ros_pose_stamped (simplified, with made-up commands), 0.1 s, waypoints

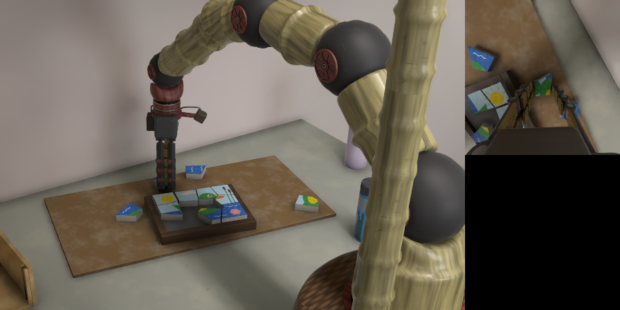R 784 -118 47, 1 0 -100, 75 -66 1, 46. Camera -343 728 851, 64 -61 -47, -67 -74 4
pose: {position: {x: 0.7841, y: -0.1179, z: 0.0468}, orientation: {x: 0.912, y: 0.410, z: 0.004, w: 0.002}}
gripper: {position: 0.0464}

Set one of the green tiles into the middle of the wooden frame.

pose: {position: {x: 0.7841, y: -0.1175, z: 0.0439}, orientation: {x: 0.910, y: 0.414, z: 0.001, w: 0.004}}
